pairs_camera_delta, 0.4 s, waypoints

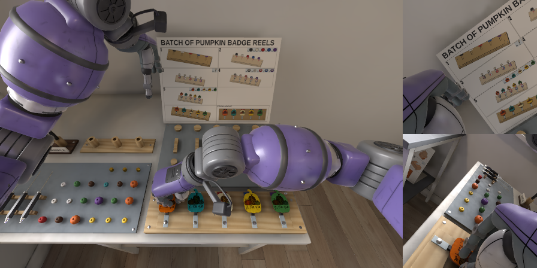R -70 167 421, 0 64 77, -100 -1 0, 6, tips 15 37 124, 24 57 126, 6 57 126, -10 40 66. L -126 -142 432, 0 65 76, 0 76 -65, 96, tips 15 12 123, 21 -106 124, 4 -106 125, -13 -107 122. Base. Head 0 50. Camera 476, 0 -64 -77

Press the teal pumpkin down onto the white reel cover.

R: position x=+55 y=+2 z=+2 rotation rx=+0.0 ry=-0.1 rz=+0.0 grip=-1 thumb thumb_x=+0 thumb_y=-1 thumb_z=+0 index index_x=+0 index_y=-1 index_z=-1 middle middle_x=+0 middle_y=+0 middle_z=+0 ring ring_x=+0 ring_y=+0 ring_z=+0 | L: position x=+1 y=+0 z=-1 rotation rx=+0.0 ry=+0.0 rz=+0.0 | base forward=+0 left=+0 turn_left=+0.0
